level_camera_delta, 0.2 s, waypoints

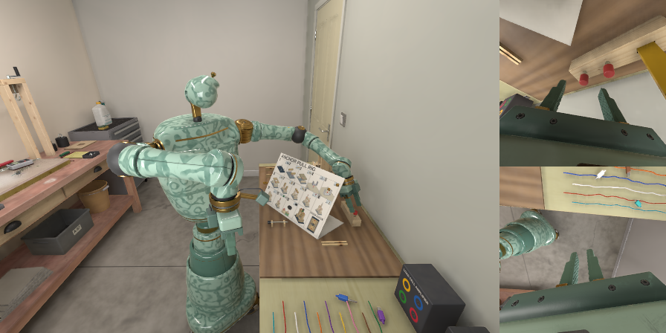R -67 412 439, 0 100 0, 28 0 -96, 17. L 479 662 938, 30 90 -32, 73 0 68, 62. Base. Camera 765, -2 41 91, 100 5 0

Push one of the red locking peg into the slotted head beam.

R500500500500500500500 L500523502500498500474 B500500500
